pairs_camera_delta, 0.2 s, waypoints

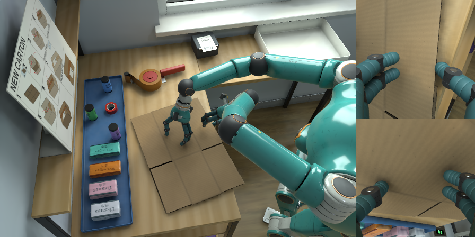R -12 80 1311, -19 85 48, 82 41 -40, 70, tips 0 -44 146, 12 43 146, -12 43 146. L 139 19 1349, -59 42 69, 78 8 62, 45, tips 0 34 146, 12 -29 147, -12 -29 147. Base. Camera 1144, -2 -58 -81

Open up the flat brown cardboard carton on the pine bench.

R: position x=+0 y=+4 z=+5 rotation rx=+0.0 ry=+0.1 rz=-0.6 grip=+1 thumb thumb_x=+0 thumb_y=+0 thumb_z=+0 index index_x=+0 index_y=-1 index_z=+1 middle middle_x=+0 middle_y=+0 middle_z=+0 | L: position x=+4 y=-6 z=-5 rotation rx=-6.2 ry=-13.3 rz=+9.9 grip=-15 thumb thumb_x=+0 thumb_y=-5 thumb_z=-1 index index_x=+0 index_y=+0 index_z=+0 middle middle_x=+0 middle_y=+0 middle_z=+0 | base forward=+0 left=+0 turn_left=+0.0
